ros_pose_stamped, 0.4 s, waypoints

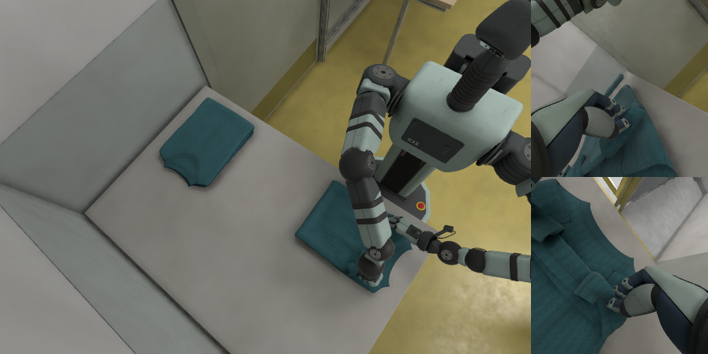R 493 66 40, 0 -46 -89, 1 89 -46, 1, tips 14 29 105, 18 43 106, 6 42 105, -11 37 102. L 302 65 39, -1 -47 -88, 1 88 -47, 0, tips 15 -35 103, 19 -49 106, 4 -47 105, -10 -42 102. Base. Camera 691 -35 1154, -22 -31 -93, -62 78 -11
right_pose: {position: {x: 0.4932, y: 0.0656, z: 0.0400}, orientation: {x: 0.004, y: 0.972, z: -0.236, w: 0.000}}
right_gripper: {position: 0.0009}
right_thumb: {thumb_x: 0.0140, thumb_y: 0.0288, thumb_z: 0.1052}
right_index: {index_x: 0.0184, index_y: 0.0431, index_z: 0.1056}
right_middle: {middle_x: 0.0062, middle_y: 0.0417, middle_z: 0.1050}
right_ring: {ring_x: -0.0107, ring_y: 0.0373, ring_z: 0.1020}
left_pose: {position: {x: 0.3019, y: 0.0650, z: 0.0388}, orientation: {x: -0.004, y: -0.970, z: 0.241, w: 0.005}}
left_gripper: {position: 0.0001}
left_thumb: {thumb_x: 0.0148, thumb_y: -0.0351, thumb_z: 0.1033}
left_index: {index_x: 0.0186, index_y: -0.0486, index_z: 0.1063}
left_middle: {middle_x: 0.0043, middle_y: -0.0472, middle_z: 0.1047}
left_ring: {ring_x: -0.0104, ring_y: -0.0421, ring_z: 0.1022}
base: {forward: 0.0000, left: 0.0000, turn_left: 0.000}

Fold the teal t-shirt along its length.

right_pose: {position: {x: 0.4925, y: 0.0728, z: 0.0373}, orientation: {x: 0.004, y: 0.985, z: -0.173, w: -0.001}}
right_gripper: {position: 0.0000}
right_thumb: {thumb_x: 0.0135, thumb_y: 0.0363, thumb_z: 0.1027}
right_index: {index_x: 0.0177, index_y: 0.0447, index_z: 0.1046}
right_middle: {middle_x: 0.0035, middle_y: 0.0448, middle_z: 0.1045}
right_ring: {ring_x: -0.0108, ring_y: 0.0451, ring_z: 0.1020}
left_pose: {position: {x: 0.3017, y: 0.0733, z: 0.0369}, orientation: {x: -0.004, y: -0.984, z: 0.177, w: 0.004}}
left_gripper: {position: 0.0000}
left_thumb: {thumb_x: 0.0132, thumb_y: -0.0345, thumb_z: 0.1029}
left_index: {index_x: 0.0175, index_y: -0.0461, index_z: 0.1042}
left_middle: {middle_x: 0.0031, middle_y: -0.0482, middle_z: 0.1043}
left_ring: {ring_x: -0.0105, ring_y: -0.0474, ring_z: 0.1025}
